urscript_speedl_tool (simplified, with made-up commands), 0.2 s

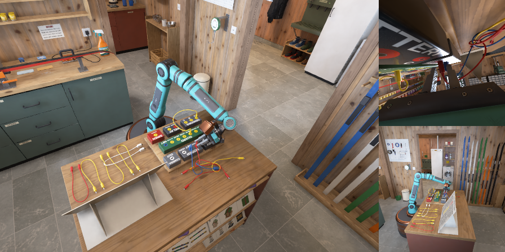R 91 899 835, -83 47 -30, 33 -1 -94, 24. Base. Camera 979, 3 67 74, 100 -4 0

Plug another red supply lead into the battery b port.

speedl(in_tool([-0.018, 0.000, -0.049, 0.00, 0.00, 0.00]), a=5)
rq_move(199)
set_base([0.000, 0.000, 0.00])
